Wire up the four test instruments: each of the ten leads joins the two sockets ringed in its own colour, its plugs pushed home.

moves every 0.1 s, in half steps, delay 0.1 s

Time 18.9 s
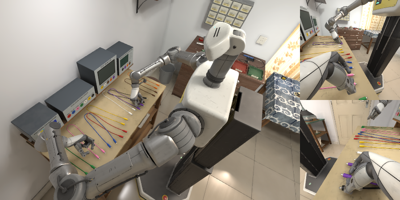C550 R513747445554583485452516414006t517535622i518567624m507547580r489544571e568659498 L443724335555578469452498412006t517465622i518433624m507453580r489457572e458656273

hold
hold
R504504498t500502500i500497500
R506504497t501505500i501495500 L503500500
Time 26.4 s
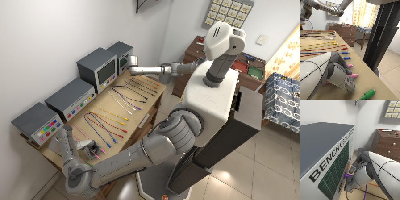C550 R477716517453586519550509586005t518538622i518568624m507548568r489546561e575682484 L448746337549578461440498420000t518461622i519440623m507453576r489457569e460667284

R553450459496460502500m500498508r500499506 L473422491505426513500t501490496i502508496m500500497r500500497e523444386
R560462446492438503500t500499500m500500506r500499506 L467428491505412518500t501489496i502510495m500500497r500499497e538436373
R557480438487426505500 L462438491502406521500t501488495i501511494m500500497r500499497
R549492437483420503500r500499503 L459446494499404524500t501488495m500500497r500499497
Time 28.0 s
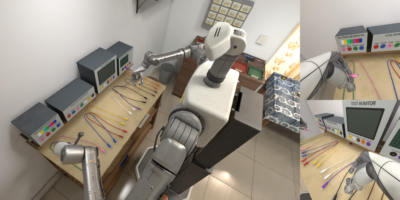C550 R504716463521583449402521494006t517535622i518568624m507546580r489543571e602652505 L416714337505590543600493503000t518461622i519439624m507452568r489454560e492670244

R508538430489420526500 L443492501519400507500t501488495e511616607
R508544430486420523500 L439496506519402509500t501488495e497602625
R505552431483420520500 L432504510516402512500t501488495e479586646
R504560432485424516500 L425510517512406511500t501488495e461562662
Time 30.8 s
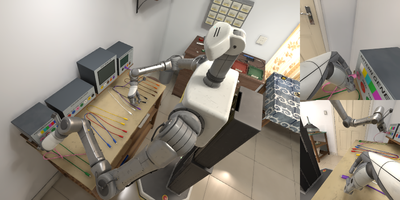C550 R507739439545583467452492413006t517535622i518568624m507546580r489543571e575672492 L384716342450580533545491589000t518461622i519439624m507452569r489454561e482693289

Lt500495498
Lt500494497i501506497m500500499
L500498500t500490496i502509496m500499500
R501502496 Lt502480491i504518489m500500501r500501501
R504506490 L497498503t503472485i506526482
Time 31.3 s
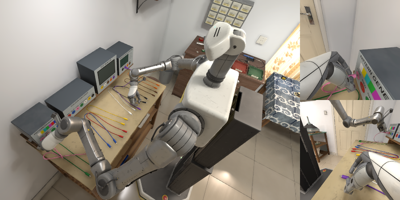C550 R507739439545583467452492413006t517535622i518568624m507546580r489543571e575672492 L383716342450580533545491589000t518460622i519439624m507451568r489454561e482693289

R505514483499498501500 L494500503t504468482i507529478m500501500
R505520480 L490500504t503472485i506526482m500500499r500499499
R505524483 L489500506t504468482i507529478
R503524489 L487498507t504465479i508532475m500499499
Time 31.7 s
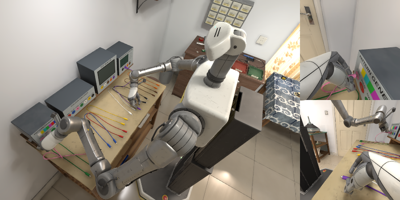C550 R508743436544583467453491412006t517535622i518568624m507546580r489543571e575675490 L383716343450580533545491589000t518460622i519439624m507452569r489454561e482693290

R501518493501498501500 L486498509t505462476i509534471
R500512497 L485498507t505463476
R500506500500500500500 L493496504t505463476
R501504501 L497496500t505463477
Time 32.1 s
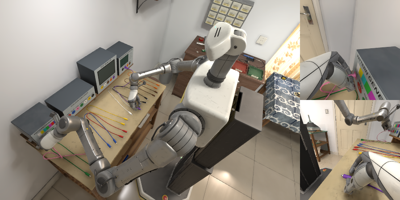C550 R508746434544584468453491412006t517535622i518568624m507546580r489543571e574676488 L382717344450580533545491589000t518459622i519439623m507451568r489453561e481692291

Lt505463477i509535471
Lt505464477
Lt505464477
Lt505464477
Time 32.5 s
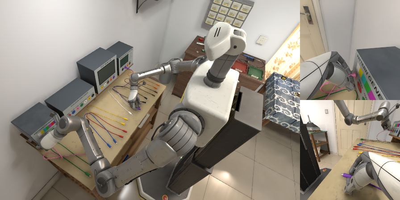C550 R508747435544584468453491412006t517535622i518568624m507546580r489543571e574676488 L382717344450580534545491589000t518459622i519438623m507451568r489453561e481693291

Rt500502500i500498500 Lt504471484i507529480
R503500497t501505500i501495500 L499496499t501490496i502511495
Rt501505500i501495500 Lt500501500i500499500
R503500497t501505500i501495500
Rt501505500i500495500 L500498500t500501500i500498500
Rt500502499i500498499 Lt500501500i500498500
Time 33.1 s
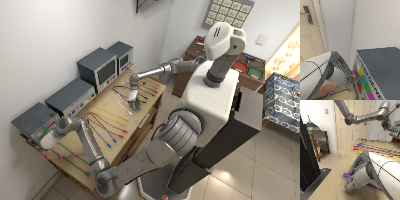C550 R508747434544584468453491412000t518540623i519563624m507546580r489543571e574677488 L381716344450580534545491589000t518460622i519437623m507451568r489453561e481692291

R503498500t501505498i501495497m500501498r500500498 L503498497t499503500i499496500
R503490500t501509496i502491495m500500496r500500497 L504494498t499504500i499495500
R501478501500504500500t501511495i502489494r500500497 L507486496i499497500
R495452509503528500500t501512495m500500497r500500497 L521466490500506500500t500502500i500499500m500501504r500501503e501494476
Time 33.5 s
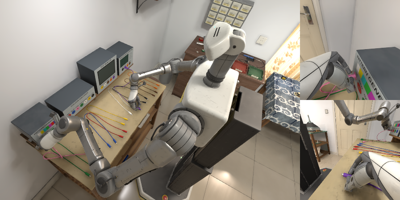C550 R508746434545583468453491412000t518540622i519562624m507547578r489543569e575676489 L381716344450580534545491589005t517463622i518434623m507451568r489453561e481693290

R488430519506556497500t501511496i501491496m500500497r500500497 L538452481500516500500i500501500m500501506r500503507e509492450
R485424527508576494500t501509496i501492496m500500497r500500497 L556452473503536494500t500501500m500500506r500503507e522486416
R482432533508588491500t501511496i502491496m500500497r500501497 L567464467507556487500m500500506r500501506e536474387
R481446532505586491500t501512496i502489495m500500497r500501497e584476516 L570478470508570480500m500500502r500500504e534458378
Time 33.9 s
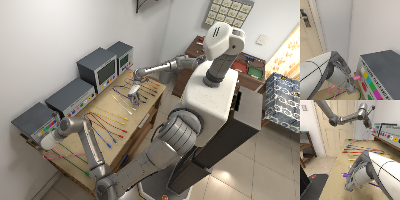C550 R505733438531584456421497439000t518540622i519562624m507547574r489543565e592668497 L390708340459580543560489579007t517465622i518433624m507452574r489457568e486690273

R478454529503580491500t501512495m500500497r500501497e572496503 L569490477508576477500m500500502e527444382
R477464527503576491500t501512495m500500497r500501497e562518487 L565500484505578474500m500500502e512432395
R477468530503578491500t501512495m500501497e556538470 L562506487502580474500r500500501
R477470530500584492500t501512495r500501499e550568448 L561510492498580479500m499500502
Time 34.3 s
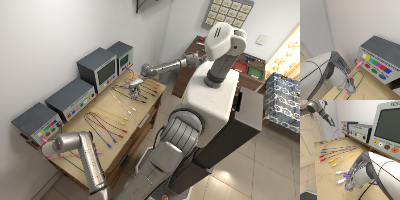C550 R499724445509585447401505491000t518541623i519562624m507547570r489545561e606670496 L406707336500582557589474538007t517466622i518433624m507452577r489456571e490676252

R475468535498590493500t501512495m500501498r500502499e538590426 L562514496498582484500m499500502
R473470537500596494500t501512495 L562522499500582492500m500500502
R470474540498600496500t501512495 L559524501501580499500
R467478540500600497500t501512495 L558528503506578506500m500500501
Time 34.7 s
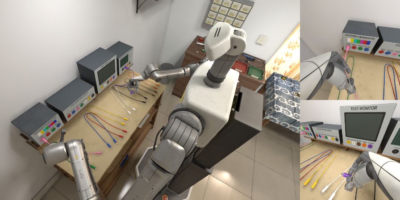C550 R492717452480584450416511553000t518541623i519562624m507548567r489547560e610689478 L421711335538581544593466483007t517466622i518433624m507453579r489456571e487664243

R466480539501600499500t501512495 L557532504513576510500e498492496
R463484539503602500500t501512495 L557536504520572511500e504508501
R459486541506600500500t501512495 L554538504523568511500e503518508
R454492542506600497500t501512495 L551544507526568508500e499528521
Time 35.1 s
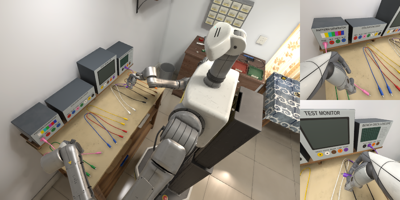C550 R483713462452584475471512595000t518541623i519562624m507548567r489547560e592705457 L433718336551581528572476435006t517466622i518433624m507453580r489456571e488664243

R449496545504598498500t501512495 L548550510527568506500
R440504545504594498500t501512495e351492433 L546560513527568501500
R437510545503582497500t501512494e359474451 L541568512524564498500
R442514541501552499500t501512494e393470476 L531564511516550498500
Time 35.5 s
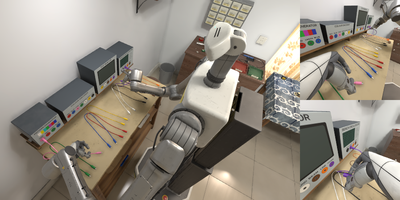C550 R471713473449585512537510592000t518541623i519562624m507548567r489547560e564704443 L443729337559579515533493406006t517466622i518433624m507453580r489456571e485672252

R453514532501522499500t501512495e436474497 L520552508507532498500
R474510522t500512495 L511532505503516500500
R488504510t500512495 L506514503
Rt501510495i502490495
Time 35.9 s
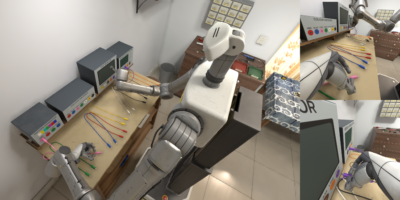C550 R463716480452586520552509585000t518541623i519562624m507548567r489547560e555701443 L447739338563578507513499401006t517466622i518433624m507453580r489456571e483677258

Rt500507497i501494497
Rt500506498i501495498
Rt500506498m500500501r500499501
Rt500506498 L503498500
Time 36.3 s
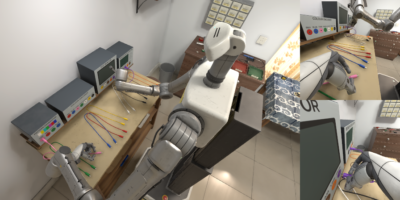C550 R462716479452585520552508585000t518540623i519562624m507548567r489547560e555701443 L447739338562578507513499401006t517466622i518433624m507453580r489456571e483677259

Rt500506498
R504498501t500506498
Rt500506498
Rt500506497
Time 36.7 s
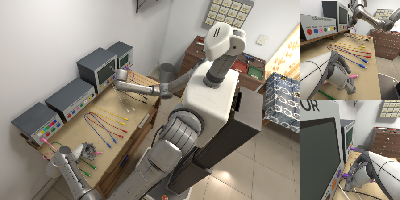C550 R462716479452585520552508585000t518540623i519562624m507548568r489546561e555701443 L447740338562578507513499401006t517466622i518433624m507453580r489456571e483677258

Rt500506497
Rt500506497
Rt500506498
Rt500506498
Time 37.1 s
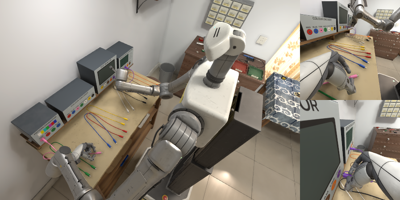C550 R462716480452585520552508585000t518540622i519562624m507548568r489546561e555701443 L447740338562578507513499401006t517466622i518433624m507453580r489456571e483677258

R500496503499498499500t500506498
R494496506497496497500t500506498
R493496507499496499500t500506498
R494496506t500506498
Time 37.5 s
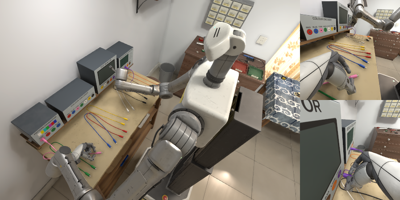C550 R461716480453586519550509586000t518540623i519562624m507548568r489546561e554700444 L447739338562578507513499401006t517466622i518433624m507453580r489456571e483677258

R496496504t500506498
R496498504t500506497
Rt500506497
Rt500506497
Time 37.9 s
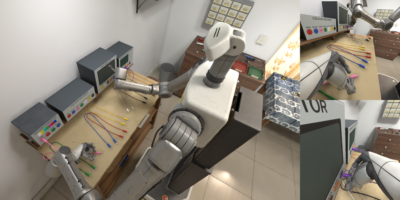C550 R460716481453586519550509586000t518540623i519562624m507548568r489546561e553699444 L447739338562578507513499401006t517466622i518433624m507453580r489456571e483677258

R500498503t500508497i501493497
Rt500509497i501492496
Rt500510496i502491495
Rt501520491i504482489m500500501r500500501 L503500503
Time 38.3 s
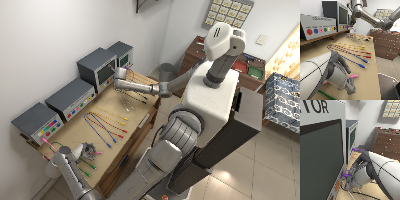C550 R460716481453586519550509586000t518540623i519562624m507548568r489546561e553699444 L447739338562578507513499401006t517466622i518433624m507453580r489456571e483677258

R499500501t504532482i507471479 L506504506
R496500504t505539475i508466472 L509510511500498500500
R494500506t504536478i508468475m500500499r500500499 L513518515499496501500
R492500506t505538475i509465471 L512524517
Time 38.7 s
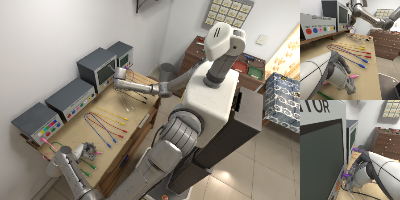C550 R459716481453586519550509586000t518542623i519562624m507548569r489546562e553699444 L448741339562578508514499401006t517466622i518433624m507453580r489456571e484678259

R490500507t505537475i509464470 L509526514500498500500
R489500509t505537475 L506520508
R490498510t505537475 L503514503
Rt505537475 L501508501
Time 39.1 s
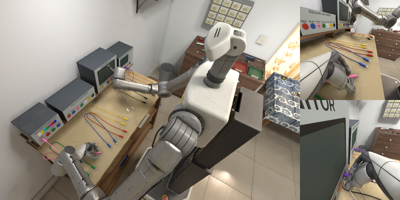C550 R458717482453586518550509586000t518542622i519563624m507548568r489546561e552698444 L449746341562578509516498401006t517466622i518433624m507453580r489456571e485681261

R497496506t505537475i509464471
Rt505537475r500501499 L500500503
Rt505537475
Rt505537475
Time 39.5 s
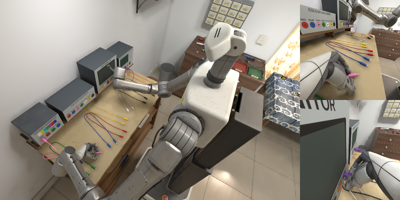C550 R458716482453586518550509586000t518542622i519563624m507548568r489547560e552698444 L449747341562578509516498401006t517466622i518433624m507453580r489456571e484681262

Rt505537475 L503498500
Rt505535477i509465473 Lt500499500
R499496504t502519491i504481489 Lt501496500i501504500
R502496504t500499500i500499500 L506500503t501495500i501505500
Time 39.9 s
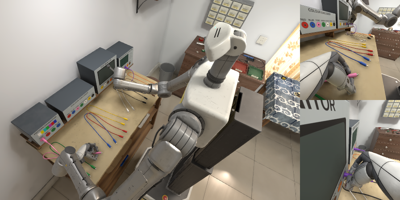C550 R458716482453586518550509586000t518542622i519563624m507548568r489547560e552698444 L449747341562578509516498401006t517465622i518433624m507453580r489456571e485681262

Ri500501500 Lt501495500
Ri500502500 Lt501495500i500505500
Rt500500499 Lt500496499i500504499
Rt500499500i500502500 Lt501491497i501509496m500500497r500500497
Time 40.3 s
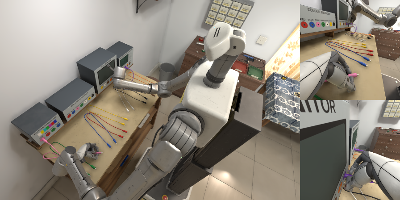C550 R458716482453586519550509586000t518541623i519564624m507548568r489547560e552698444 L449747342562578509516498401000t518461623i519437624m507453580r489456571e485681262

R504494498t499494500i499505500m500500501r500499501 L503494500t501486494i502513493
R507488498t499493500i499503500m500499506r500498505 L501486501t501487495m500500497r500500497
R522472491500490500500t499495500r500497507 L499462507497484500500t501491497i502509496m500500497r500500497
R543452483500476500500i500499500m499500507r500497507e542512523 L495434514493462502500t500494498i501506497m500500497r500500497
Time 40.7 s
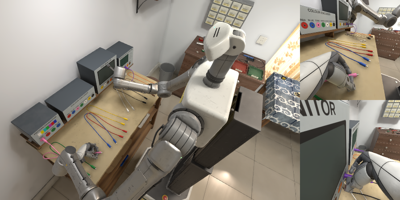C550 R459715482453586518549509587006t517535622i518568624m507547572r489545563e553699445 L449746342562578509517498401000t518460622i519438624m507453577r489456568e485680259

R563450480497454500500m499500506r500499506e575518541 L492422520487446505500m500500497r500500497
R576462481494432497500m500500505r500500504e603518554 L489428529483438503500t501493498i501507497m500500497r500499497
R580480483494416494500r500500503e625512566 L488440536482434502500t501492497i502509496m500500497r500499497
R577492485493406493500m500500502e632496576 L485450539482436499500t501490497i502510496m500500497r500499497e524510492
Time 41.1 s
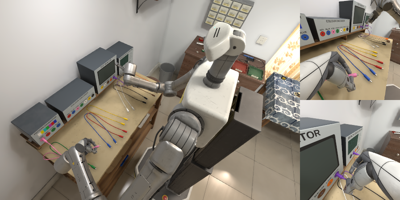C550 R472706477451587498514510599007t517534623i518567624m507547579r489544570e573702455 L446731347554581524553489416000t518460622i519437624m507453573r489456564e491674249

R573502487493402493500e631478580 L485456541483434498500t501489496i502511495m500500497r500499497e524534515
R570508487496402493500e624460585 L483460544483428495500t501488495i502512494m500499497e523554536
R568514490497402494500 L481462549486420495500t501488495r500499499e525572560
R566518491497400497500 L479462554490412493500t501488495
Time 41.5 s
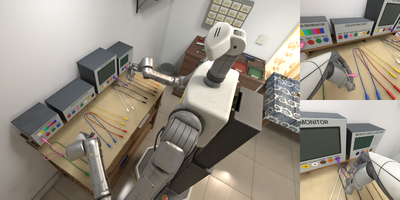C550 R487707472469589466448514584007t517534623i518567624m507547580r489543571e599695472 L442722356541583537586478453000t518459622i519438624m507452569r489454561e496684255

R565524493494402503500 L479466560496408499500t501488496
R562528493493402507500e568422568 L480470564500406503500
R558530494490406507500e540426560 L479476568502404510500
R555534497489410509500e512438551 L478482570503406514500
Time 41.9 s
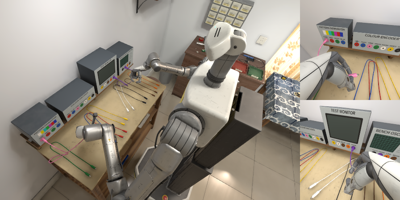C550 R501713470498588452406514530007t517534623i518567624m507547580r489543571e614680486 L436715369511583554596477516000t518459623i520438624m507452568r489454561e502702280

R551540499485412510500e487458537 L475488576500408520500
R549544497480414509500e460478525 L472494581499408521500
R547552497479412505500e431496514 L467500584496416518500
R544562495479410502500 L461508582495426514500
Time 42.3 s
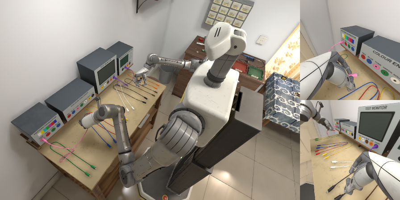C550 R513722469525583450406508467007t517534623i518567624m507547580r489543571e608675492 L428713384465581548568487572000t518459623i520438624m507452568r489454561e504708316

R535568492482418499500 L458514567495450509500
R524570492487432499500 L459516546497476503500
R514556494494454497500 L468512525
R508530494 L483504512
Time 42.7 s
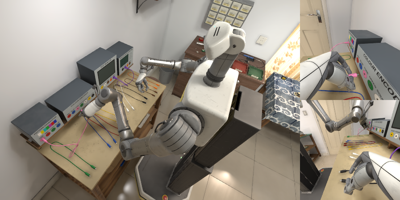C550 R520736469549578461436501423007t517534623i518567624m507547580r489543571e591678490 L418716397449580532544492589000t518459623i520438624m507452568r489454561e500703335

R503510497 L494500503t501488495i502513494
R503502500 Lt501491497i501509496m500500499
Lt500494498i500506497
Li500507497
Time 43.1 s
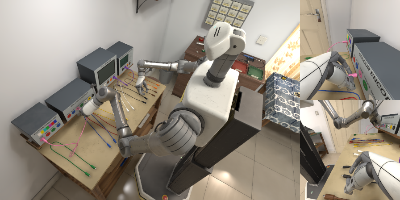C550 R521739469551578463440502420007t517534623i518567624m507547580r489543571e590679490 L417717398449580532544492589000t518459623i519438624m507452568r489454561e499702336

Lm500500501
hold
R501498496
R500498494 L501498496
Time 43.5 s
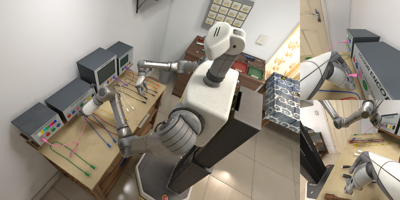C550 R521739469551578463440502420007t517534623i518567624m507547580r489543571e590679490 L416717398450580532544492589000t518460623i519437625m507452568r489454561e499702336

hold
R498496496
hold
hold
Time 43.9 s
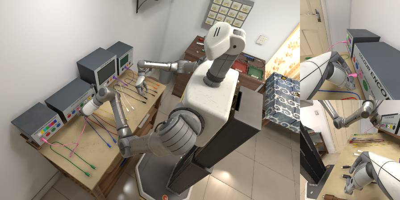C550 R521739468551578463440502420007t517534623i518567624m507547580r489543571e589679489 L416717397450580532544492589000t518460623i519437625m507452568r489454561e499702335

L499498499501500501500
L496496499
L494496500
L493496502e487492502
L493498502
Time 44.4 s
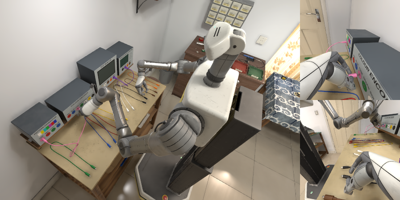C550 R521739468551578463440502420007t517534623i518567624m507547580r489543571e589679489 L415717398449580533544491589000t518460623i519437625m507452568r489454561e498702336

L494498500
hold
Lt501492497i502509496
L499500501t501491496i502510495
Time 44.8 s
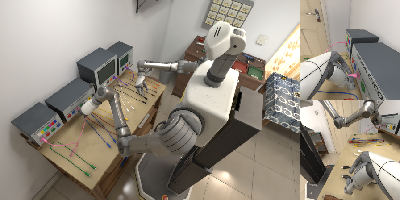C550 R521739468551578463440502420007t517534623i518567624m507547580r489543571e589679489 L415716398449580533544492589000t518459623i519437625m507452568r489454561e497701336

Lt501490496i502511494
R500500497 Lt502485494i503516492
R500502494 L497498500t503473487i506526483m500500501r500500501
R501506490 L496498502t506462476i509535471
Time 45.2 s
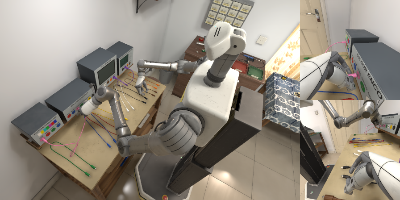C550 R521739468551578463440502420007t517534623i518567624m507547580r489543571e589679489 L415717398449580533544492589000t518459622i520438624m507452568r489454561e497701336

R502514483 L492500503t506461475i508535471
R502520477 L489500503t506461475m500500499r500500499
R501524479499498501500 L489500503t506462475
R501526484 L485500505t506462475
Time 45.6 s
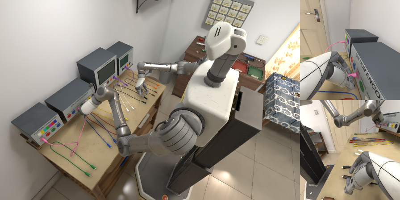C550 R521743465551578463440502420007t517534623i518567624m507547580r489543571e589681487 L414717399449580533545492589000t518458622i519438623m507452569r489454561e497701337

R500520492 L482500505t506462475
R500512497 L482498505t506462475
R499506499 L490498502t506462475
L493498499t506462475r500499500
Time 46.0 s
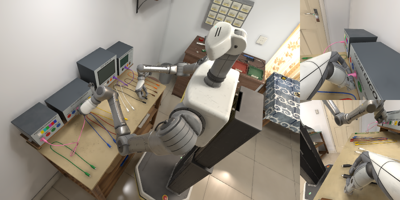C550 R521747463551578463441501420007t517534623i518567624m507547580r489543571e588682486 L413717400449580533544492589000t518458622i519438623m507452568r489454560e496700337

R499500499 Lt506462475
Lt506462475
Lt506462475
Lt506462475
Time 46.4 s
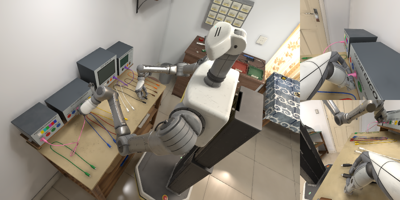C550 R521747463551578463441501420007t517534623i518567624m507547580r489543571e588682486 L413717400449580533545492589000t518458622i519438623m507452568r489453560e496700337

Rt500502500i500498500 Lt506463476i509535472
R501500496t501505500i501495500 L496498499t503472484i506528481m500500502r500501502
Rt501506500 L497498497t500491495i502511494m500502507r500503507
R501500496t501506500i501495500 Lt499505499i500497500m500500509r500501507
Rt500501500i500495500 Lt499507500i499495501m500501508r500503508
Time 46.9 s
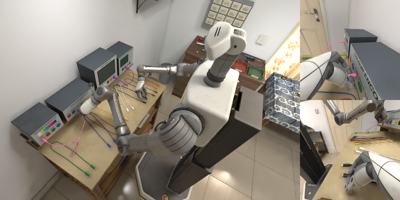C550 R521747463551578463441501420000t518539623i519563624m507547580r489543571e588683486 L413717399449580533544491589000t518460621i519438622m507453574r489455566e496700337

Rt500504498i500496498r500500499 Lt499507501i499494502m500500505r500501505
R503496497t501509496i501492495m500500497r500500497 L501496499i499496501m500500503
R501488499t501513495i502489493 L504490496t500501500i500499500m500500502
R500476500503506500500t501512495m500500496r500500497 L510480493501502501500
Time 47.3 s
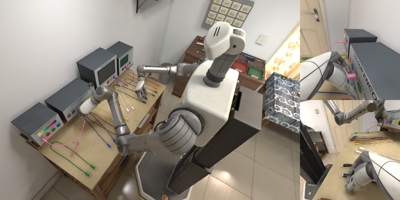C550 R521747463551578463441501420000t518540622i519561623m507547578r489543569e589682486 L412716400449580533544492589008t517467622i518432624m507453580r489456571e496700337

R495450509506530500500t501512496i502490495m500500497r500500497 L526464484501514501500t500499500i500501500
R489426517508558500500t501512496m500500497r500500497 L545450473500530500500e507520446
R485420527513580498500t501512496m500500497r500500497 L561454467501554499500e509526406
R481426532515592495500t501511496m500500497r500501497 L567468467503572497500e501520371
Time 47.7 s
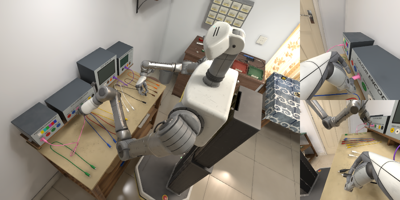C550 R518734467537580453416506446000t518540622i519562623m507547574r489543565e604678490 L421708396457579543562491578006t517466622i518433624m507453580r489456571e498704326

R475438535517596491500t501511495m500500497r500501497 L569486472504586496500e498508352
R473448535514596488500t501511495m500500497r500501497 L569498477506594494500e495494349
R473456535510594490500t501511496m500500497r500501498e556508479 L569508483504598493500e488480353
R473460535508594491500t501511496m500501498e539532462 L566512489503598494500e470460363
